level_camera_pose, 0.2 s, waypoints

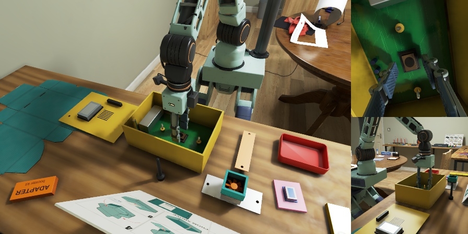R -3 497 433, 0 100 0, 44 1 90, 50. Base. Camera 545, -3 71 71, 100 4 0
R499624358500600500544501590050 B500500500

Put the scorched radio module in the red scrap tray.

R499627358500600500544500590038
